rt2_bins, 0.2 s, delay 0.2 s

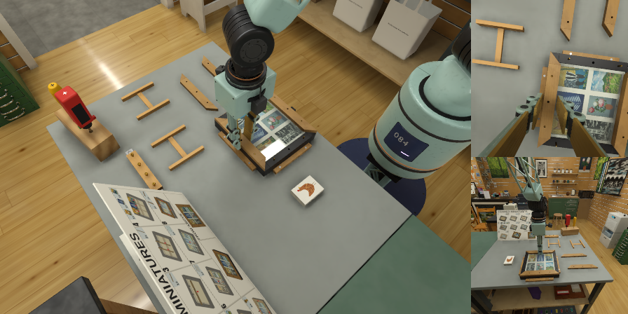R 651 -287 878, 0 0 -100, -100 -1 0, 34. Base. Camera 972 73 1583, -32 -39 -86, -78 62 1

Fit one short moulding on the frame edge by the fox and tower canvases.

0 127 114 146 128 128 128 205 128 128 128
